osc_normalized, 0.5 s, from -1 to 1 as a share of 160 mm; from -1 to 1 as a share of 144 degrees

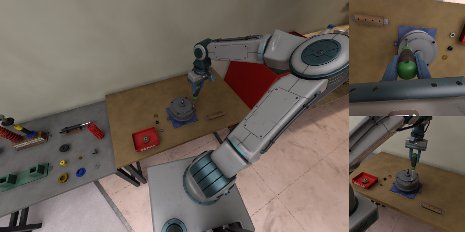R 487 -98 271, -1 1 -100, -34 94 2, 31. Base. Head -12 55. Camera -7 134 797, 55 -12 -82, -22 -98 0

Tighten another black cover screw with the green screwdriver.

[0.008, -0.001, -0.001, -0.001, 0.007, -0.445, 0.61, 0.000, 0.000, 0.000, 0.000, 0.000]
